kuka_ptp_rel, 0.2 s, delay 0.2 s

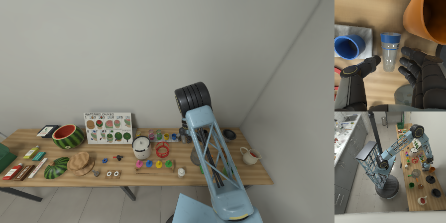R joints -43 53 -20 101 32 30 67, 659 320 34, 3 1 -100, 43 -90 0, 49, tips 0 -37 176, 30 35 178, 0 35 178, -30 36 178. Torso joints 574. Base. Head 22 41. Camera 18 235 933, 70 28 -66, 37 -93 0

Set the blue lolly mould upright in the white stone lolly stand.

GRIP(46.6)
SET_thumb({thumb_x 0.0, thumb_y 2.5, thumb_z -0.1})
SET_index({index_x 0.0, index_y -1.9, index_z -0.1})
SET_middle({middle_x 0.0, middle_y -1.9, middle_z -0.1})
SET_ring({ring_x 0.0, ring_y -1.9, ring_z -0.1})
